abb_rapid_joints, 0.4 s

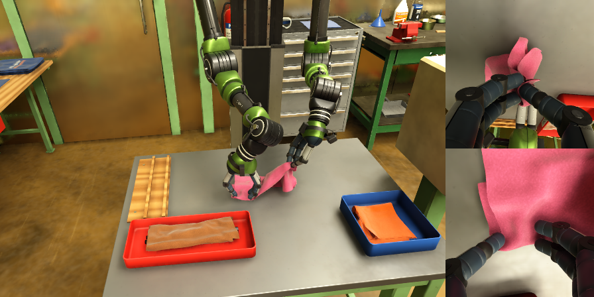R joints -24 25 57 -36 -98 -66, 562 -74 868, 0 1 -100, 0 100 1, 33, tips 0 -26 145, 12 25 147, -12 24 147. L joints -7 -2 104 13 -57 -160, 525 87 960, 5 -44 -90, 99 10 0, 0, tips 0 8 145, 12 -4 147, -12 -4 146. Torso joints 762. Base. Camera 1372 -87 1560, -84 -5 -54, -3 100 -4
T_ROB_R: MoveAbsJ [-24.0,24.9,56.7,-35.7,-98.0,-65.6], vmax, fine, tool0;
T_ROB_R: g_MoveTo 33.1;
T_ROB_R: Set_thumb [0.0,-25.7,145.4];
T_ROB_R: Set_index [11.5,24.8,146.6];
T_ROB_R: Set_middle [-11.5,24.2,146.8];
T_ROB_L: MoveAbsJ [-6.9,-2.4,104.2,12.9,-56.7,-160.3], vmax, fine, tool0;
T_ROB_L: g_MoveTo 0.0;
T_ROB_L: Set_thumb [0.0,7.8,144.5];
T_ROB_L: Set_index [11.5,-4.4,146.8];
T_ROB_L: Set_middle [-11.5,-4.2,146.4];
Set_torso [762.2];
Set_base [0.0,0.0,0.0];

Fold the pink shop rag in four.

T_ROB_R: MoveAbsJ [-24.0,24.9,56.4,-35.6,-97.8,-65.5], vmax, fine, tool0;
T_ROB_R: g_MoveTo 3.8;
T_ROB_R: Set_thumb [0.0,-7.0,139.4];
T_ROB_R: Set_index [11.5,10.5,142.3];
T_ROB_R: Set_middle [-11.5,9.7,142.6];
T_ROB_L: Set_thumb [0.0,-14.2,132.7];
T_ROB_L: Set_index [11.5,14.4,137.0];
T_ROB_L: Set_middle [-11.5,14.0,136.7];
Set_base [0.2,-0.1,0.0];
